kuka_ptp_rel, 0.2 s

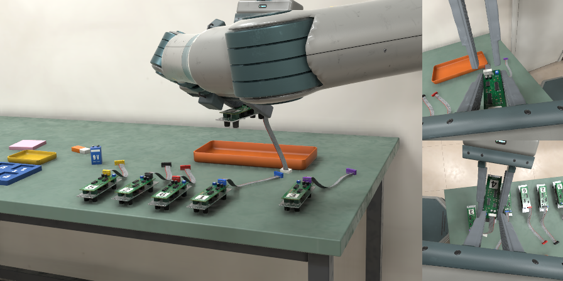R joints 92 11 -80 80 -85 81 -15, 656 100 240, 3 34 -94, 100 -10 0, 30. L joints 82 46 -88 85 142 -58 104, 651 113 194, -8 -86 -50, -100 10 0, 39. Torso joints 667. Camera 44 1191 446, 54 -81 -24, -84 -54 -4

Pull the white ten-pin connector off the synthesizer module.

R: PTP_REL {A1 -0.60, A2 0.09, A3 -0.45, A4 0.39, A5 -0.79, A6 -0.57, A7 -0.43}
L: GRIP(29.4)
